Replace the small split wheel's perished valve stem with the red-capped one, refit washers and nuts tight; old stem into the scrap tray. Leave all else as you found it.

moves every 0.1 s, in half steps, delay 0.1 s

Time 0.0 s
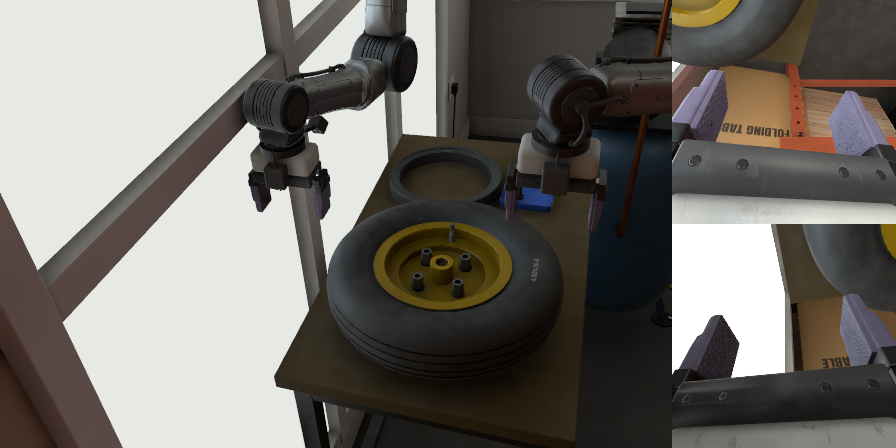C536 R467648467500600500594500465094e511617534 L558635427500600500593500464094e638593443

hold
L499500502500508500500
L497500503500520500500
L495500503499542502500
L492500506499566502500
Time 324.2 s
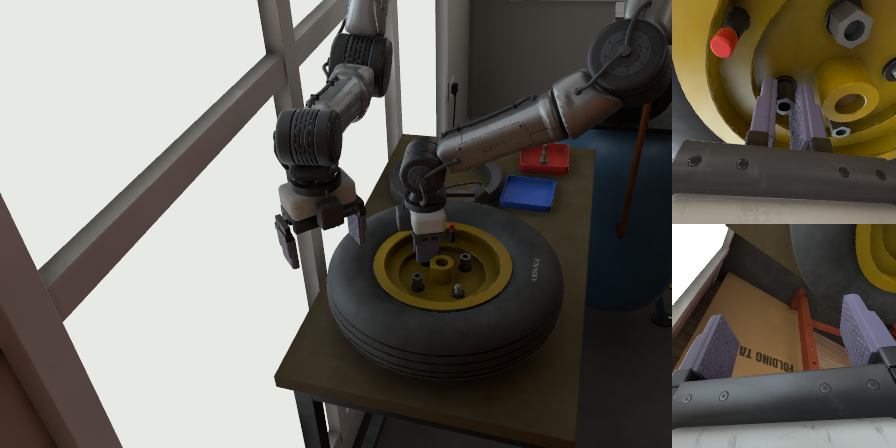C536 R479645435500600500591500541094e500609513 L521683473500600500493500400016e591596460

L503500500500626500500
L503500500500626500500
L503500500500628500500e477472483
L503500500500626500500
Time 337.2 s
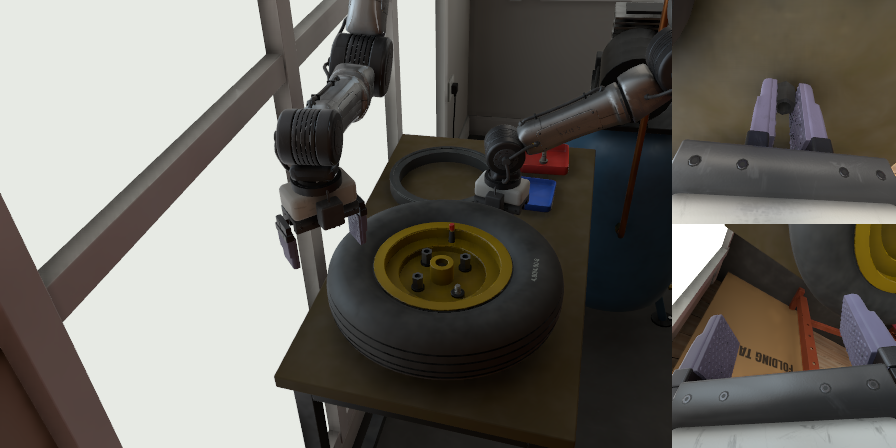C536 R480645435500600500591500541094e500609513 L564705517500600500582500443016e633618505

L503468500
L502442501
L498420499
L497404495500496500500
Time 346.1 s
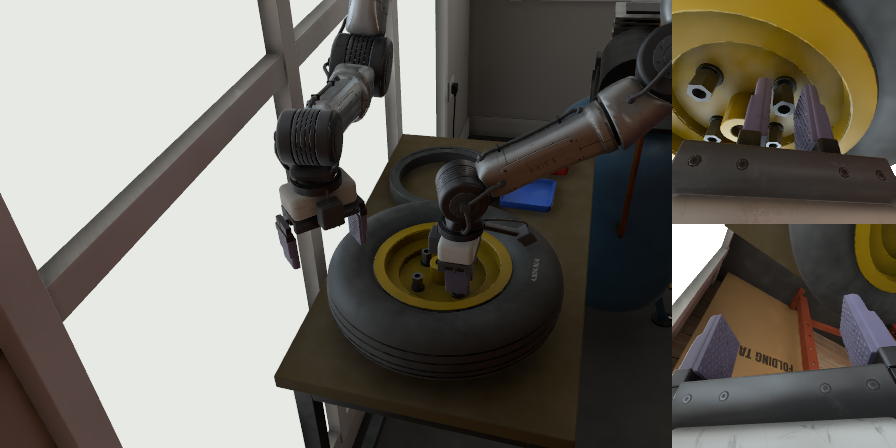C536 R480645435500600500591500541094e500609513 L531682451500600500475500403024e603596452

L496500502500374500500
L497500500500374500500e504520529
L497502497500374500500
L498500496500374500500
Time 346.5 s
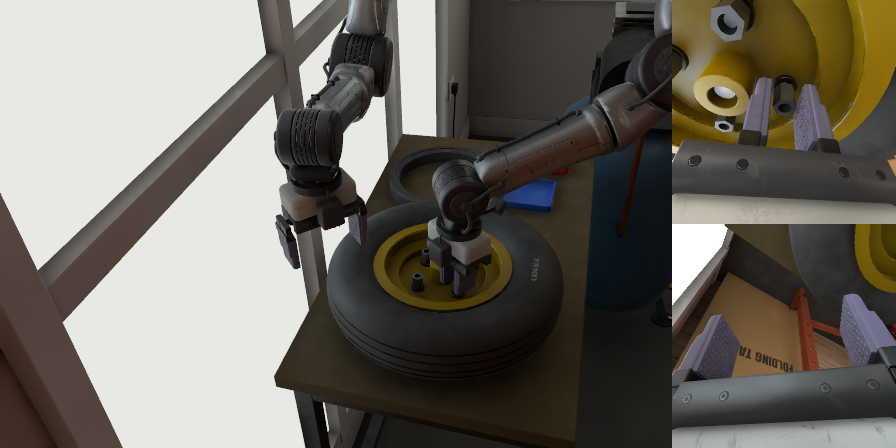C536 R480645435500600500591500541094e500609513 L531682451500600500560500420024e604601459

L503500497500374500500
L501500498500374500500e503520534
L503500500500374500500
L503500500500374500500
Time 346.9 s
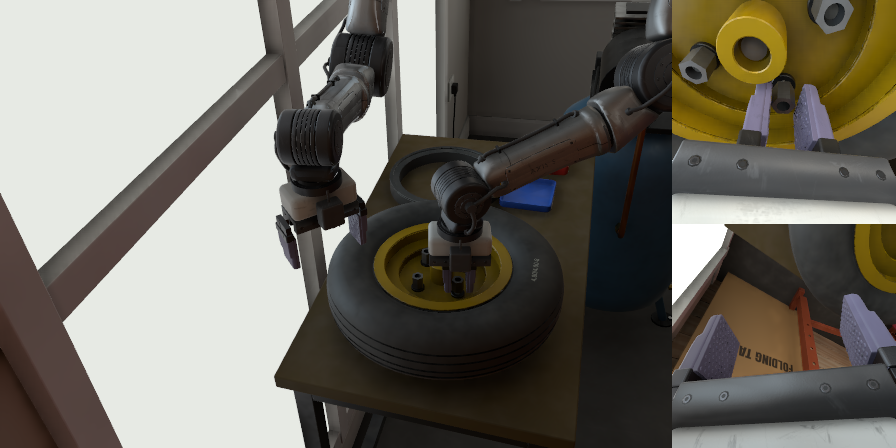C536 R480645435500600500591500541094e500609513 L531682450500600500600500497024e605605466

L504502501500374500500
L500502503500374500500e493516542
L499500504500374500500
L497500503500374500500
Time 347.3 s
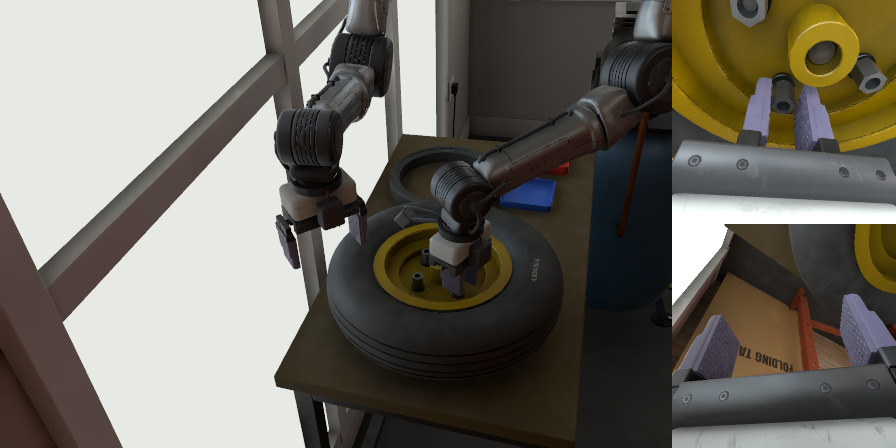C536 R480645435500600500591500541094e500609513 L531682451500600500565500576024e605609475

L497500503500382500476
L499500502498424499500e488504524
L497500500498470499500
hold
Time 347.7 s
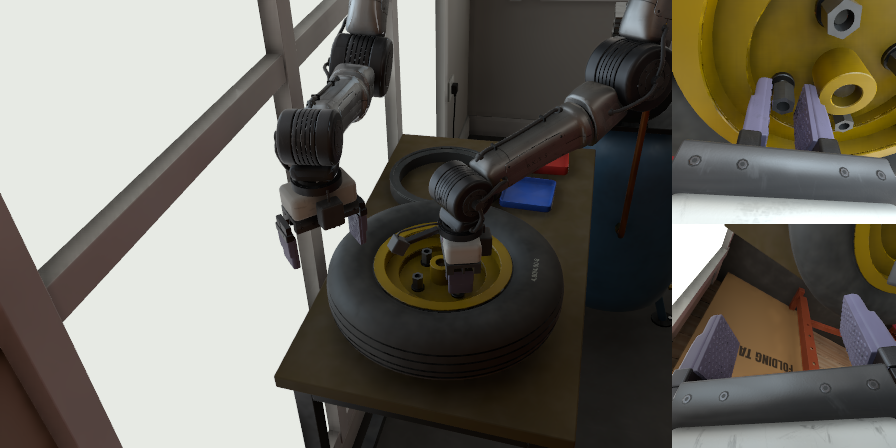C536 R480645435500600500591500541094e500609513 L531682451500600500503500600024e602611484

hold
hold
L499498502500508500500
L499498502502550501500
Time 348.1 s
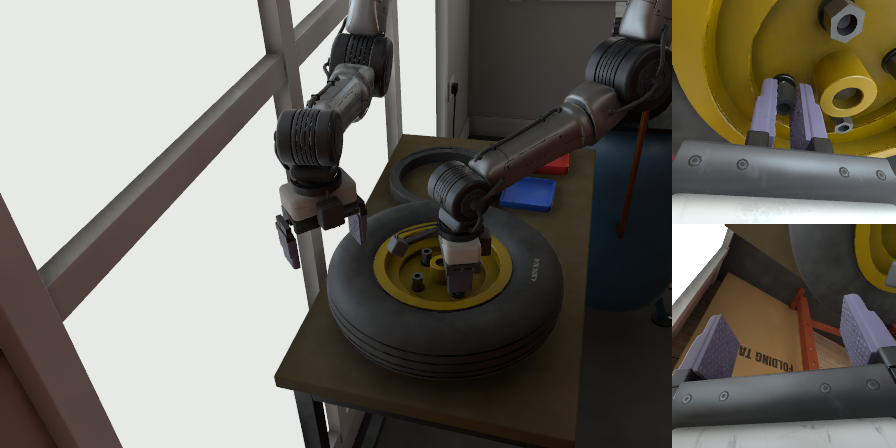C536 R480645435500600500591500541094e500609513 L531683451500600500503500600016e602611483

L499498502502596501500
L499498502500622500500
L499498502500626500500e513486451
L499498502500626500500
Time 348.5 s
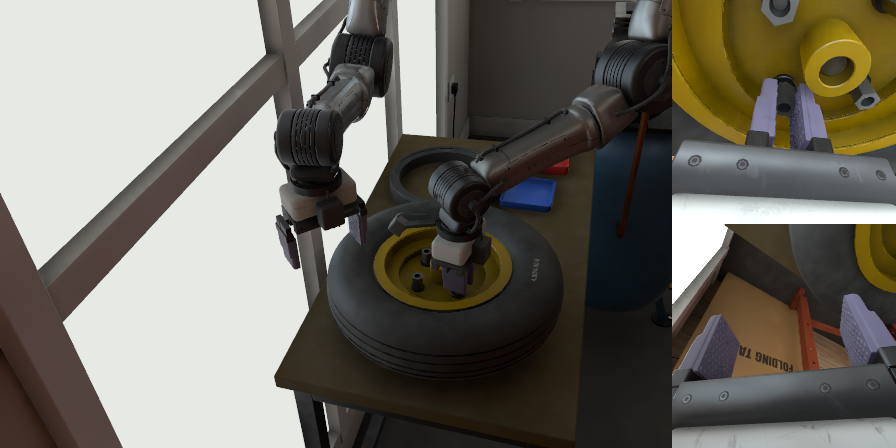C536 R480645435500600500591500541094e500609513 L531683451500600500564500577016e603610478

L500498503500626500500
L500498503500626500500
L500498503500626500500e502480454
L500498503500626500500
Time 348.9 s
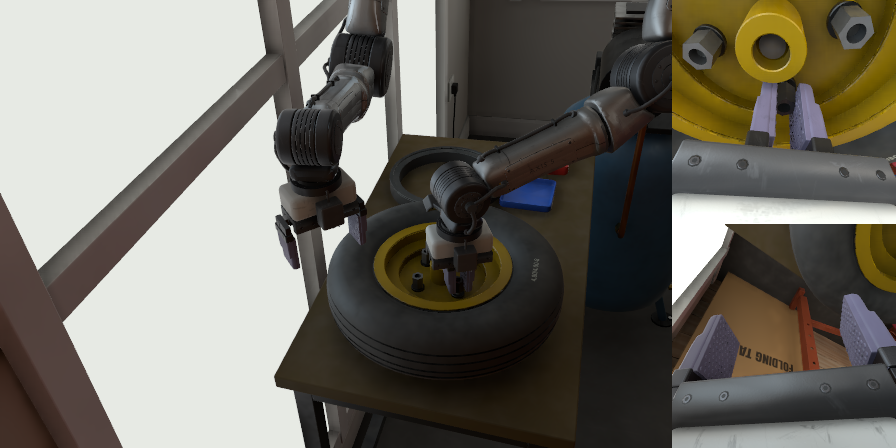C536 R480645435500600500591500541094e500609513 L531683451500600500600500498016e605607469

L500498503500626500500
L500498503500626500500
L500498503500626500500e493476462
L500498503500626500500
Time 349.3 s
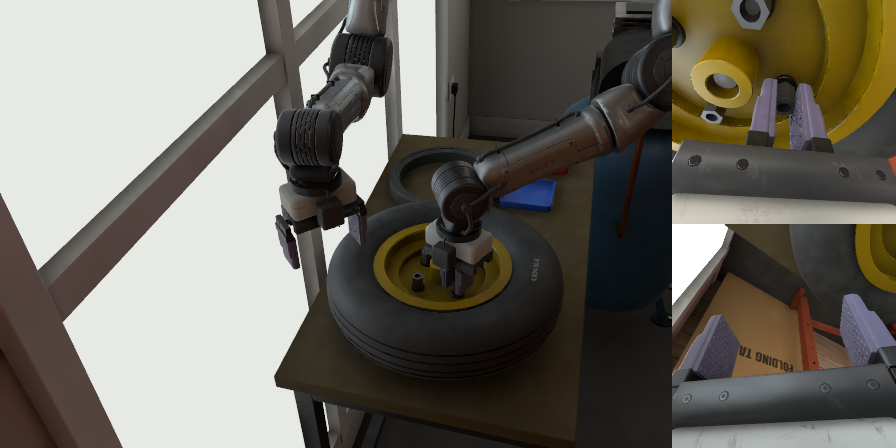C536 R480645435500600500591500541094e500609513 L531683451500600500560500420016e604602461

L502498501500626500500
L502498501500626500500
L502498501500626500500
L502498501500626500500e486472470
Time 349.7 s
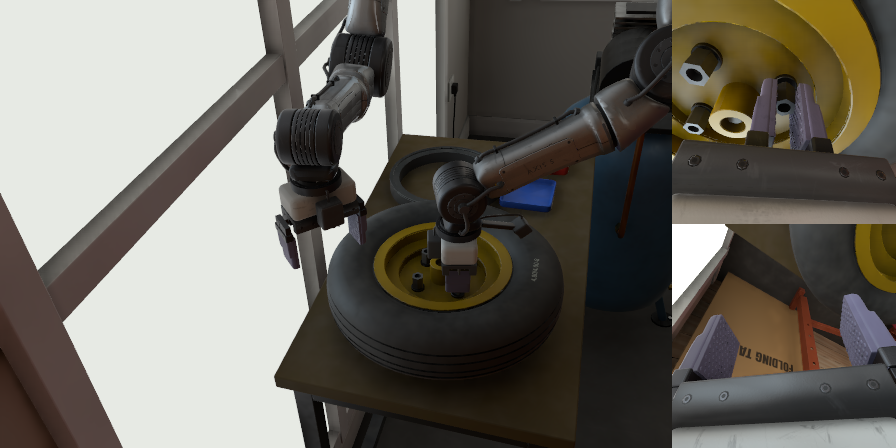C536 R480645435500600500591500541094e500609513 L531683451500600500476500403016e602597455

L502498501500628500500
L502498501500628500500
L502498501500626500500
L500498500500626500500
